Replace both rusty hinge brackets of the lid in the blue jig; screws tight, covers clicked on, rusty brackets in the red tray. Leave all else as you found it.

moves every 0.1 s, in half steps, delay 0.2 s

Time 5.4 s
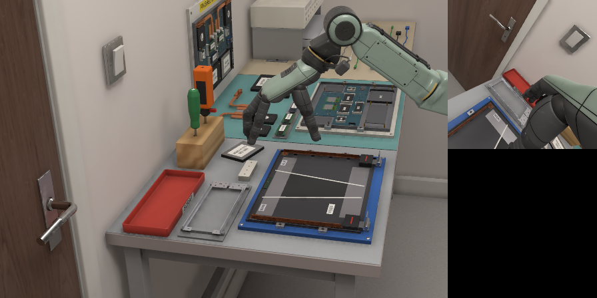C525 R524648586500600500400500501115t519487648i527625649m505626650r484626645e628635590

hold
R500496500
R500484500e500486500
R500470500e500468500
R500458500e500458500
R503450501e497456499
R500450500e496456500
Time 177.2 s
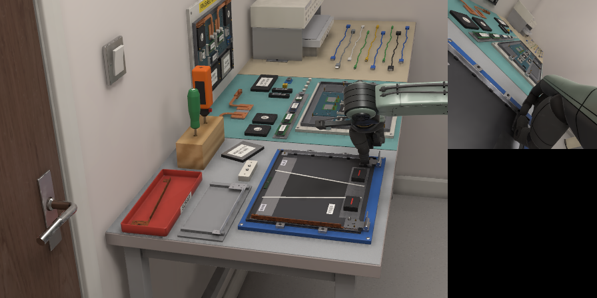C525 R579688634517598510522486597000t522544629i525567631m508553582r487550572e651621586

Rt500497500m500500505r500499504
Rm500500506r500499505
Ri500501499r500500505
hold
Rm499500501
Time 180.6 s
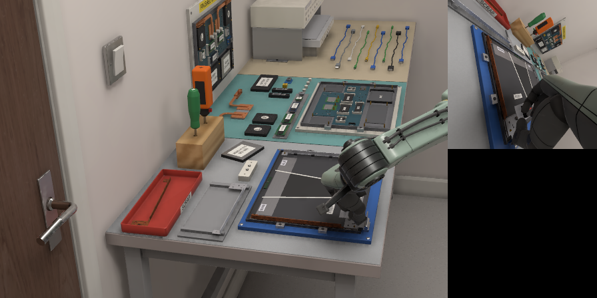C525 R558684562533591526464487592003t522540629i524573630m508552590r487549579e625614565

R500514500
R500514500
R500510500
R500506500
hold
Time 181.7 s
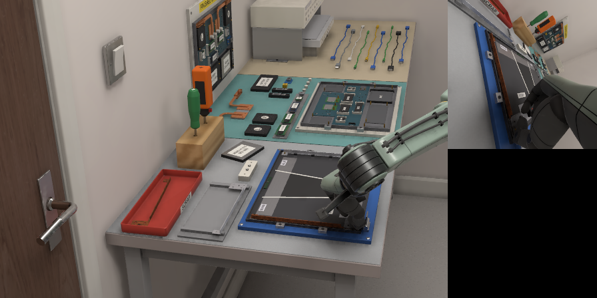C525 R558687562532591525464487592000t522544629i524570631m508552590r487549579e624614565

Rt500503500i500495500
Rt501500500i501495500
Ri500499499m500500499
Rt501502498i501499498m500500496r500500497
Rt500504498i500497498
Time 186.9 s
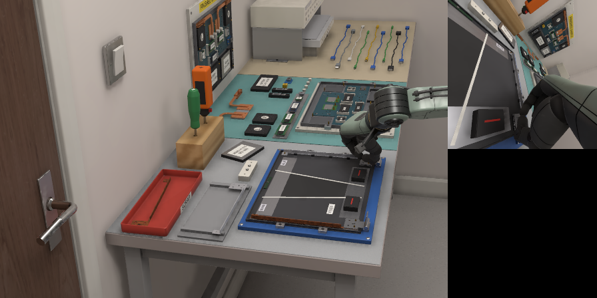C525 R577685630527591531445488583000t522546629i525565631m508552581r487550573e667621585

R502504500
R500506500
R500506500
hold
hold
hold
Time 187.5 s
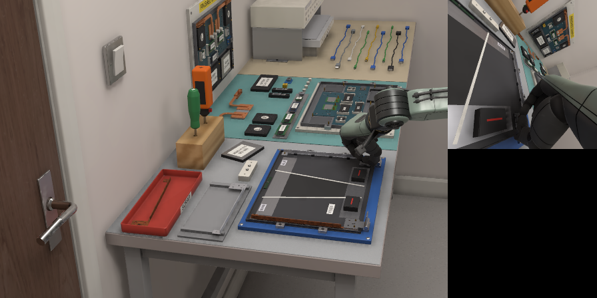C525 R578687630527591531445488583000t522546629i525566631m508552581r487550573e667621585

R500502500
Rt500502499i500499500m500500501
R500502500t500501500m500500501
Rt500499500i500501500m500500499
Rm500500499
Rt500498500i500502500
Rt500498500
Rt500496500i499504500m500500501
Rt500495500i499505500m500500503r500499503
Rt500497500m500500506r500499505
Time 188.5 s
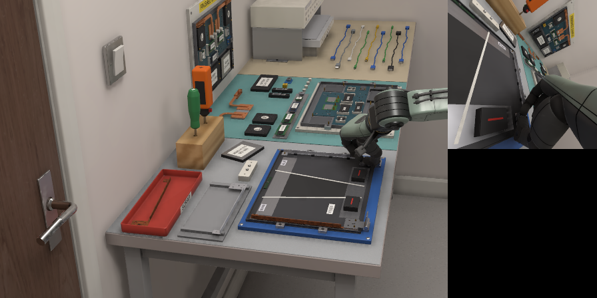C525 R578687630527591531445488583000t522543629i525568631m508552581r487550573e666621585

Rm500500506r500499505
Rm500499504r500500504
Rt501500500m500500503
hold
hold
R500490500
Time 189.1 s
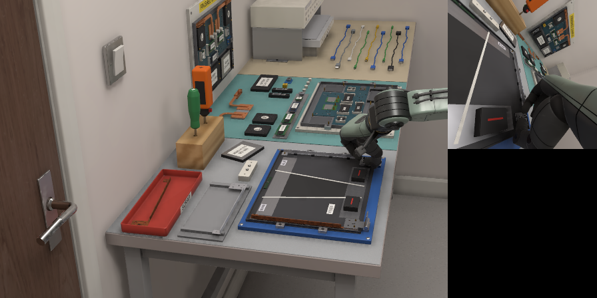C525 R578687630527591531445488583003t522540629i524572631m508552589r487549579e666621585

R500478500
R500464500
R500458500
R500464500
R500476500
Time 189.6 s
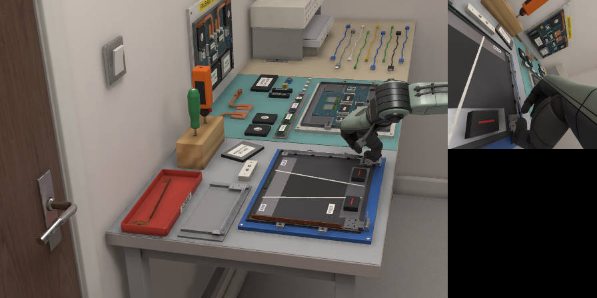C525 R577680630527591531445488583003t522540629i524572631m508552589r487549579e668620584

R500488500
R500496500
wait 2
Rt500499501i500502502m500500501
Rt500491508i498512512m499501513
Rt500476519i501531520m498518541
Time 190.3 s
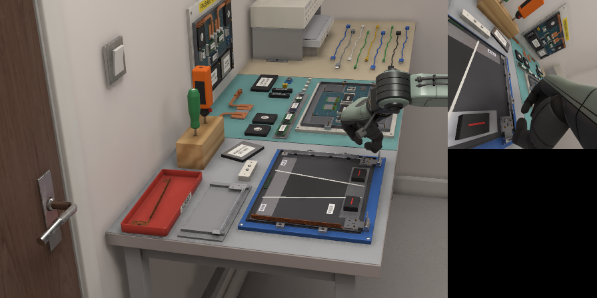C525 R578677630527591531445488583003t522540629i524573631m508552589r487549579e668620584

Rt499459518i505544515m497551555
Rt498460511i506535506m499567545
Rt498472501i506521498m502550519
Rt498486498i504508498m503528502
Rt499493498m502512499
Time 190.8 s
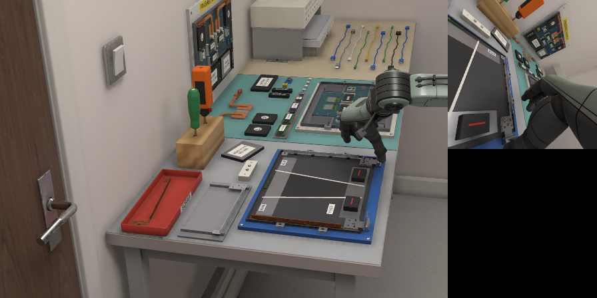C525 R578677630527591531445488583105t521494649i528622650m506614650r487549579e668620584

Rt499497499
hold
hold
R497500496t500507501i500502499m500497500
R494498491500498498500t500511501i500498499m500494500
R492498485500496498500t500513501i500495499m500491500
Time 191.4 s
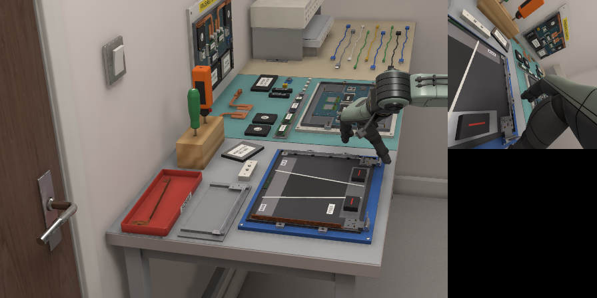C525 R577677630527591531445488583115t519489648i531620651m508625649r487549579e668620585

R489498480500494500500t500511501i500493499m500490501
R483498472500492500500t500511500i500492499m500489500
R481498467500490500500t500511500i500491500m500489500
R477498459500488500500t500511500i500490500m500489500
R476498451500486500500t500511500i500489500m500489500
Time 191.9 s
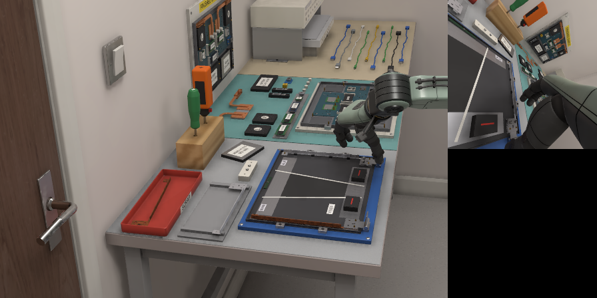C525 R574676623526591533440488579082t520508649i530609650m508609650r487549579e666621586

R475498445500484500500t500510500i500489500m500489500
R476498441500482498500t500509500i500489500m500489500
R478496439498482498500t500508500i500489500m500489500
R482496436498482500500t500508500i500489500m500489500
R484498436498482500500t500509500i500489500m500489500
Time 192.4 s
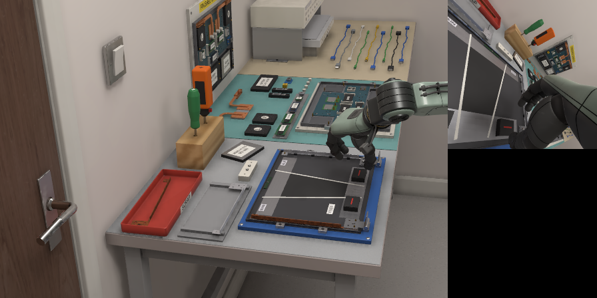C525 R567675608521590537428488569050t520522649i530592650m508592650r487549579e664621587

R488498435500482498500t500509500i500489500m500489500
R490496435500482498500t500510500i500489500m500488500
R494496434498484500500t500510500i500494500m500495500
R498498436498484500500t500504500i500494500m500495500
R500498435498482498500t500504500m500497500
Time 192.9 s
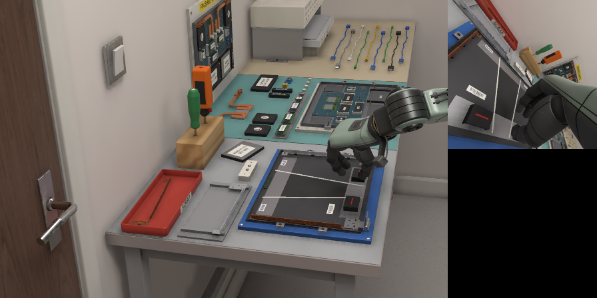C525 R563674590515590541418488556020t520536649i530575650m508575650r487549579e661621588

R502496435500482498500t500502499i500497499m500497499
R504496435500484498500t500505499i500497499m500497499r500500497
R506498434498484498500t500501500i501500500m501500500r500500501
R504498435498484498500i500501500
R504496439498484500500
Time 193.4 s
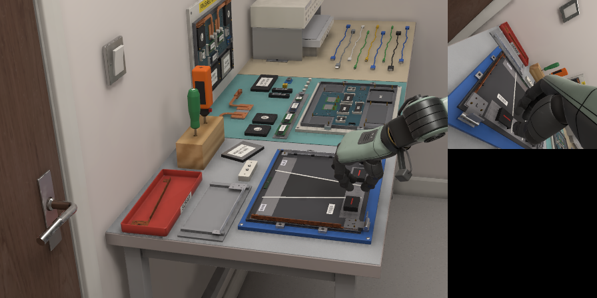C525 R564674572509590543410489541011t520541648i531571650m508572649r487549578e659621588

R503496445500486500500i500501500
R505498453500488498500m499500500
R504500461498490498500
R502506471498492498500
R501512482
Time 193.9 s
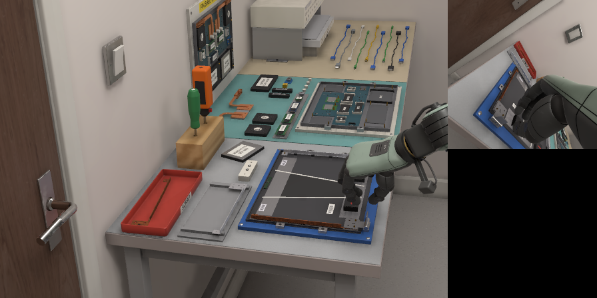C525 R565673558503590543405489529013t520540649i531572650m508573650r487549580e656621586

R501512492500498500500
R500510498
R500506500
hold
hold
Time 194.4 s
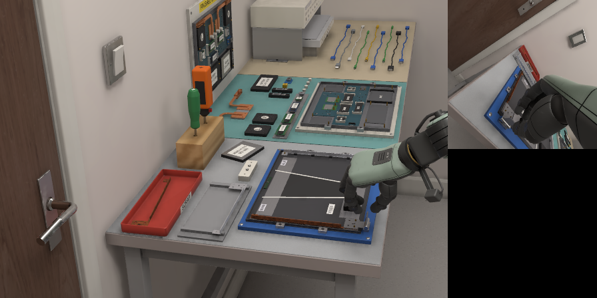C525 R565676555503590544404490527013t520540649i531572650m508573650r487549580e656621585

R500508500
R502516500
R502520500
R500520500
R500516498
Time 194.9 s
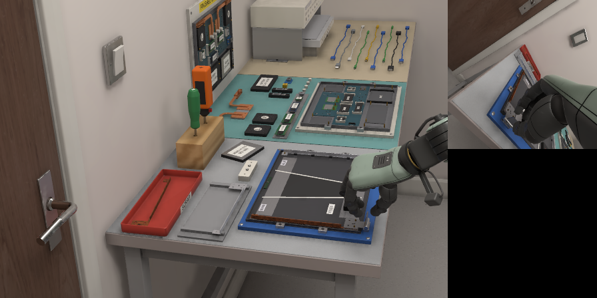C525 R565679555503590544404490527013t520540649i531572650m508573650r487549580e656621585

R500512498
R500508500
hold
hold
Rt500502500i500499500m500499500
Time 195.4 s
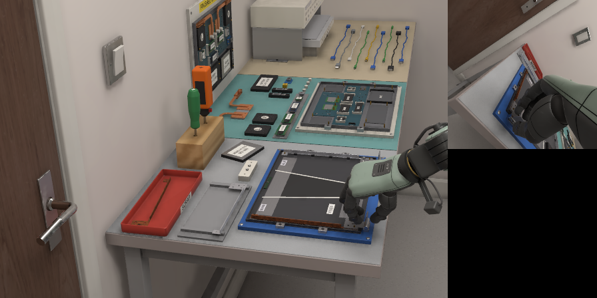C525 R565681555503590543404490527013t520540649i531572650m508573650r487549580e655621585

Rt500505500i500496500m500495500
Rt500505500
Rt500505500i500495500m500495500
Rt500505500i500495500m500495500
Rt500505500i500495500m500495500
Rt500501500i500495500m500498500
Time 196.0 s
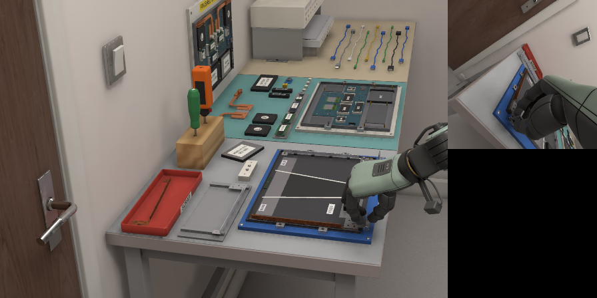C525 R565681555503590543404490527002t520546649i531567650m508567650r487549580e655621585

Rt500504499i499499500m500499499r500500499
R500500500t501508497i499498499m500498498r500500497
R500496500t501512496i499497498m500496498r500500496
R500490500t501510496m500495498
R500484500t501510497i499495498m500494498r500500497
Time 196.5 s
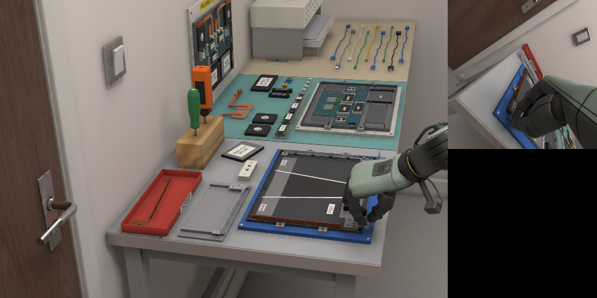C525 R565681555503590543404490527000t520548649i531565650m508566650r487549577e655621585

R496480503r500500497
R486484516r500500497
R472490531r500500497
R461496547r500501497
R452498556
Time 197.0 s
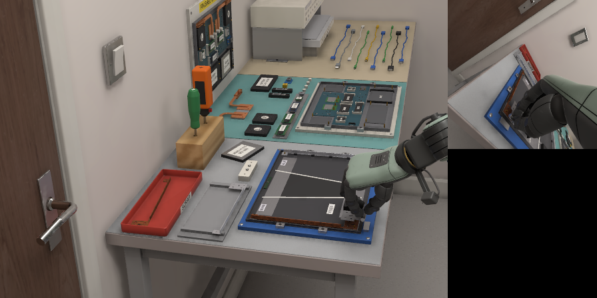C525 R562677559503590543404490527000t520548649i531565650m509565650r487549573e656621585

R449500561r500501497
R449502561
R456504552r500501497
R466506538
R481512521
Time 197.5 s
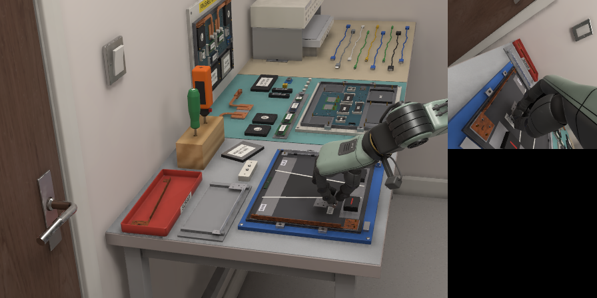C525 R549678574504590543404491527000t520548649i531565650m509565650r487550569e654621584

R493516509
R498510502
hold
hold
hold
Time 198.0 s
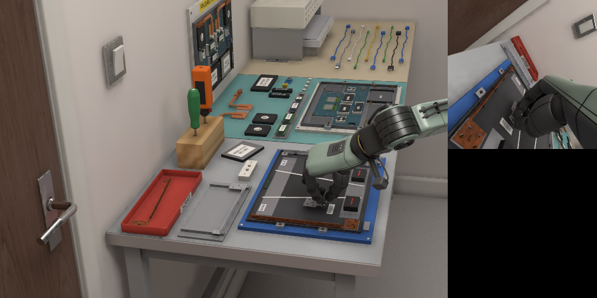C525 R546680577503590543404490527000t520548649i531565650m509565650r487551568e653621584

R502504500500496500500
R502508500500494502500
R502508502500494502500
R502508500500494502500
R500506500
R500506500t501508498i499496499m499496498r500501500
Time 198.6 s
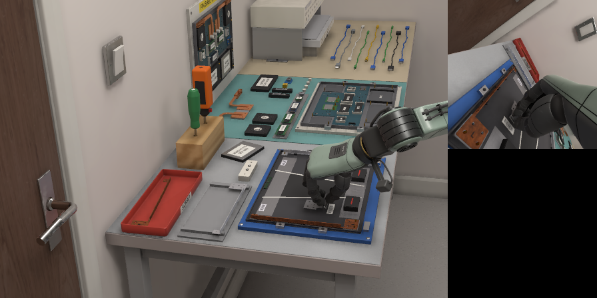C525 R547682577500590544403489523000t520548649i531565650m509565650r487551568e655621585

Rt500503499i500499499m500499499r500501500
Rt500499500i500501500m500501500r500499500
Rr500499500
Rt500499500i500501500m500501500
Rt500499500i500501500m500501500
Rt500497500i500503500m500503500
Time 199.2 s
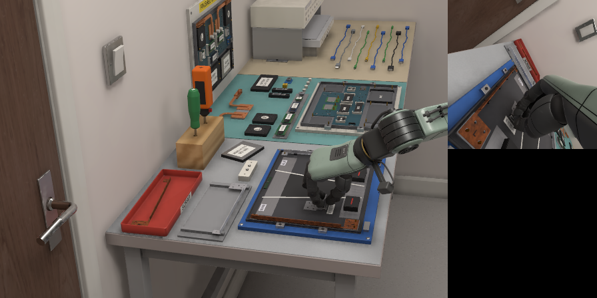C525 R547683577499590544403488522001t520546649i531566650m509566650r487551568e655621585

Rt500494500i500506500m500506500r500499503
Ri500505500r500499506
Rr500500508
Rr500499507
Rr500499506
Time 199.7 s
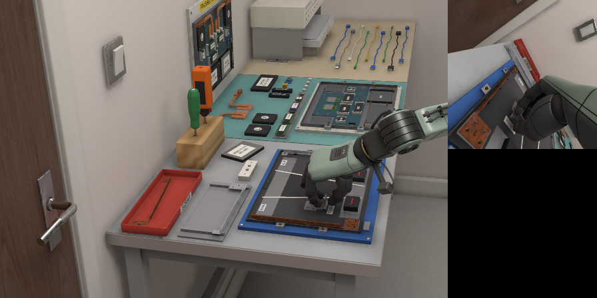C525 R547683577499590544403488522012t520541649i531572650m509572650r487549572e655621585

hold
hold
R500490500r500500501
R500478500
R495470497498504500500
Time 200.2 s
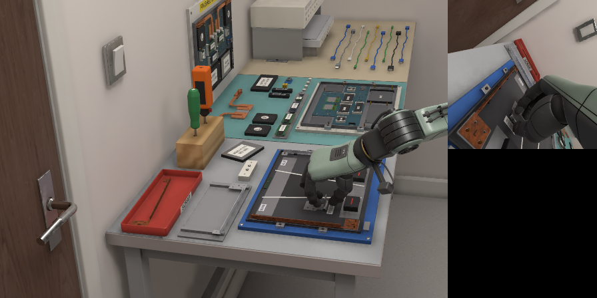C525 R547683577499590544403488522013t520540649i531572650m509573650r487549579e655621585

R493468495496510501500
R489476494492520503500
R487488494490530504500
R487494492488536504500
R486498490489536506500
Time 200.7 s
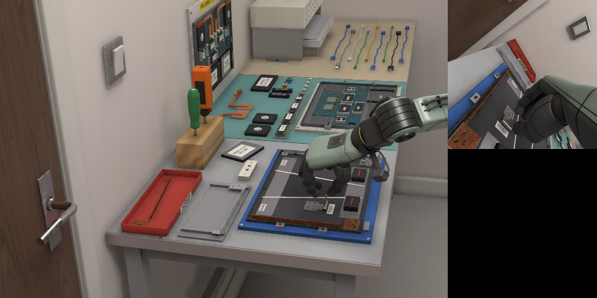C525 R545676576502592539407488534013t520540649i531572650m509573650r487549579e650621583

R486498490489534506500
R487498492488534504500
R487500492488534504500
R484500490489536506500
R484500490489536506500
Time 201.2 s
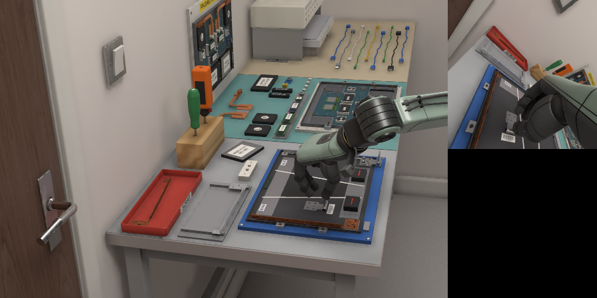C525 R542675573509596527424489564013t520540649i531572650m509573650r487549579e639620577

R486498490488534504500
R489500492486534504500
R487500492487534506500
R486498490489534506500
R488498490488534504500
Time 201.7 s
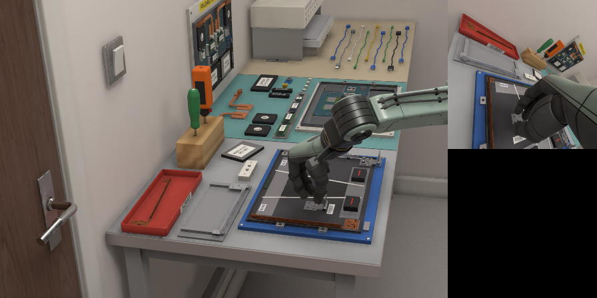C525 R538676570511599512450495586013t520540649i531572650m509573650r487549579e629617573

R488500490488534504500
R487500492488534504500
R487500492489534506500
R489500492487534506500
R491500491486534504500
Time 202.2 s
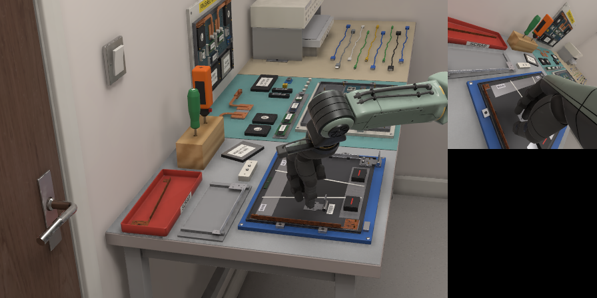C525 R534676566507600498480504598013t520540649i531572650m509573650r487549579e619613571

R491500491488536504500
R491502491489536506500
R491506493489532506500
R491510493490526504500
R493514493492518501500
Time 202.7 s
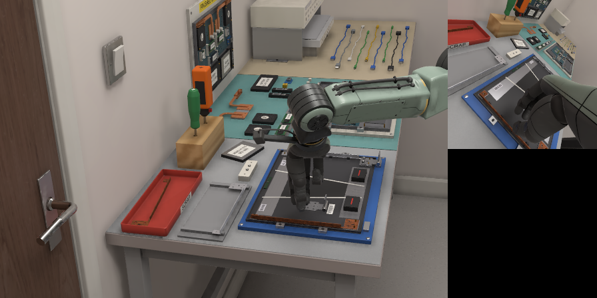C525 R531676563499599485513515598013t520540649i531572650m509573650r487549579e613611570

R495518495496510501500
R497520496
R500512498
hold
hold
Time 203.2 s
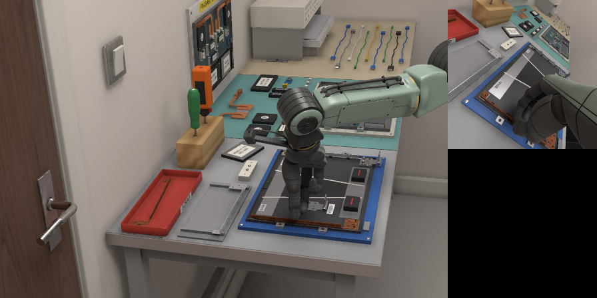C525 R530681562496598481525519595013t520540649i531572650m509573650r487549579e610609570

R500506502
R500512500
R500512500
R500512500
R500512500
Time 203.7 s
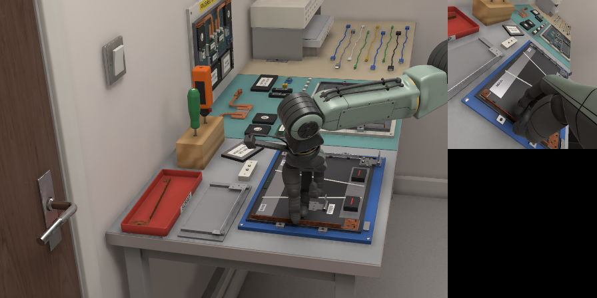C525 R530683562496598481525519595013t520540649i531572650m509573650r487549579e610609570

R500508500
hold
hold
Rt500503500i500499501m500497500
Rt500506500i500496501m500494500
Ri500496500
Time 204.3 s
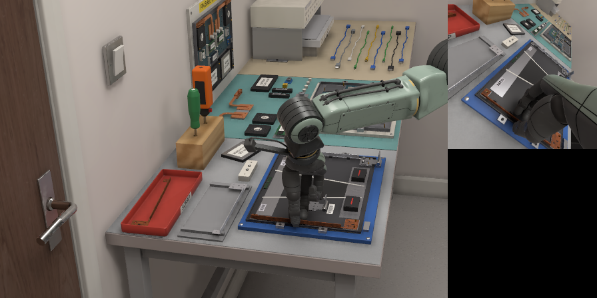C525 R530684562495598481525519595013t520540649i531571650m509573650r487549579e609609569

Rt500506500i500494500m499494500
Rt500506500i500494500m499494500
Rt500501499i500497500m500498499
Rt500505498i499499499m500498499
R500500500t501509496i499499498m500498498r500500497
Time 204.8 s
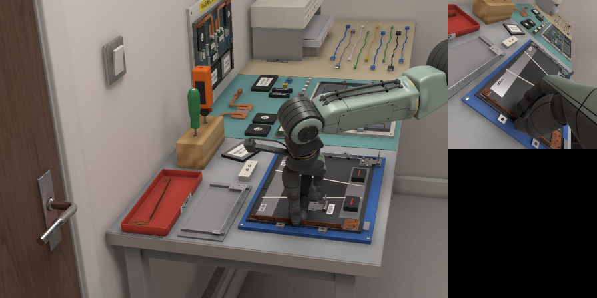C525 R530684562495598481525519595000t520546650i531564651m508565651r487549579e609609569

R500496500500498500500t501510496i499498498r500500496
R500492500t501511497i499496499m500496498
R502490500i499495499m500495498r500500497
R500486500t501510497i499494498m499494498r500500497
R500484500m499494497r500500497
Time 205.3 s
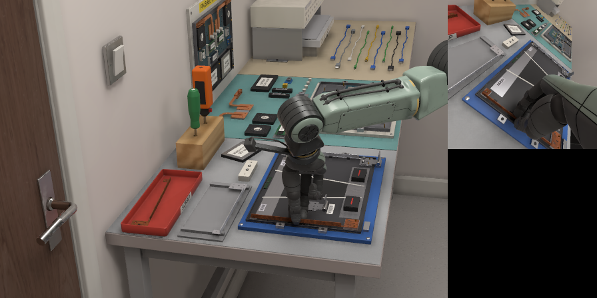C525 R530683562496598481524519595000t520549648i530565650m508565650r487549576e610609570

R498484500r500501497
R500486500r500501497
R500490500
Rr500501497
hold
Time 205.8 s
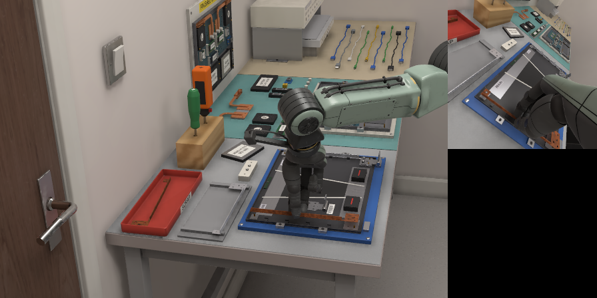C525 R530679562495598481524519595000t520548648i530564650m508564650r487550571e610609570

hold
R492494503500496500500r499501498
R485486506502488502500
R473476510504480501500
R464472514504472501500
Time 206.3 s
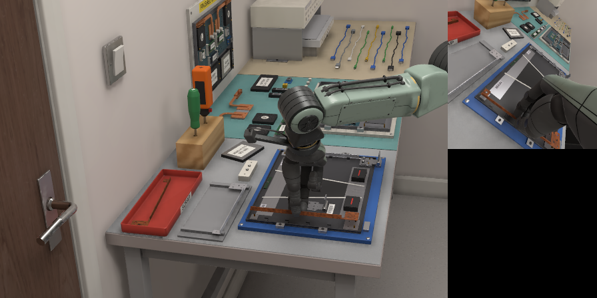C525 R529678562496598481521519596000t520548648i530564650m508564650r486551568e610609570

R452474518505468503500
R448482518507466503500
R445486521507466503500
R443486521507466505500
R443486521505466505500
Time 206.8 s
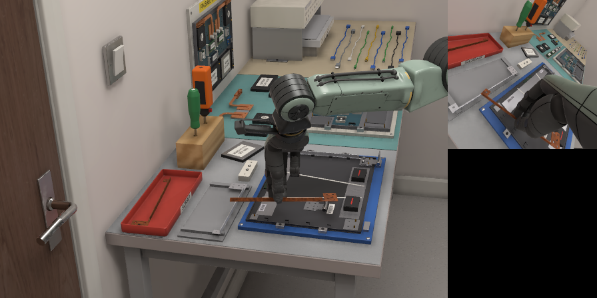C525 R517672567499599486493514599000t520548648i530564650m508564650r486551567e606607570

R445488521505466503500
R445488521507466503500
R443488521507466505500
R443488521505466505500
R445486521505466505500
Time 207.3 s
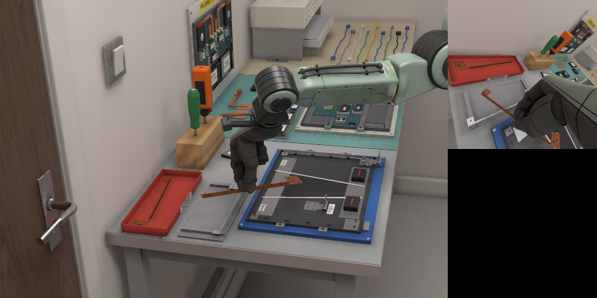C525 R501669573500600491461509592000t520548648i530564650m508564650r486551567e600604572

R445488521507466505500
R443488521507464505500
R443488521505464503500
R443486521505466503500
R445486521505466505500
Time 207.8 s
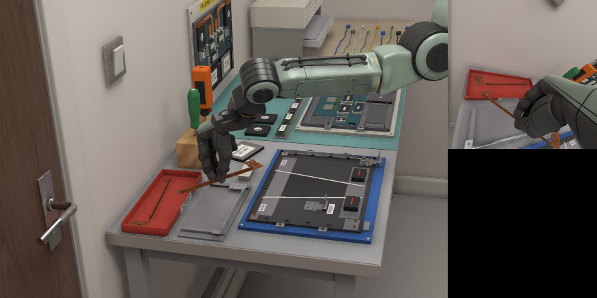C525 R486665579500600497433502574000t520548648i530564650m508564650r486551567e593599576

R445488521505466505500
R445488521505466505500
R444488519505466503500
R447490521505468503500
R450488518503470504500
